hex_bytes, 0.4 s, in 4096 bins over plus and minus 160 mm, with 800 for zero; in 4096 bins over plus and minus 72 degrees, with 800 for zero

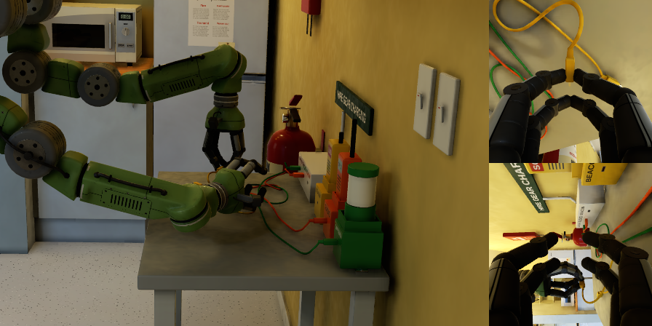R 39 450 1557, 53 0 85, -1 100 0, 28, tips 18 -22 147, 18 22 147, -18 22 147, -18 -22 147. L -34 471 1753, 0 100 1, -93 0 37, 3, tips 19 8 145, 18 -11 145, -18 -4 145, -18 5 145. Base. Camera 552, 1 26 97, 100 -3 0

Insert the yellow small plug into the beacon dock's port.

51A832799800800800C7A800800800800800800800800800800800800A2E4E77407FB7FBCB2FFF800800800800800800800800800800800800800800800
